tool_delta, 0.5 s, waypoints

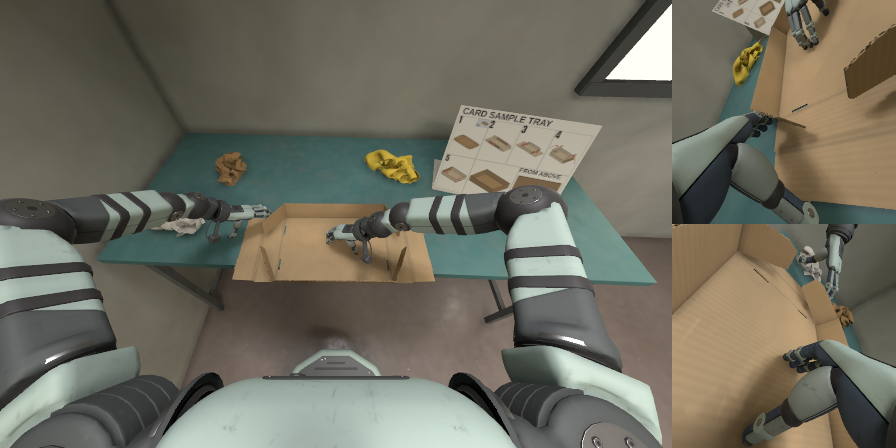R 21 655 369, -2 100 2, -91 -3 42, 81, tips 12 -11 103, 18 88 105, 3 88 104, -11 90 102. L -279 627 423, 1 100 1, -82 2 -57, 81, tips 13 32 89, 17 -110 89, 3 -111 90, -11 -111 87. Base. Head 0 55. Camera 1467, 0 82 57, 100 0 0

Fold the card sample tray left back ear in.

R501493515503501500500t500502501i500500500m500501501r500500500 L538432500500501522500t500500500i501500500m500500500r500500500 B500500500
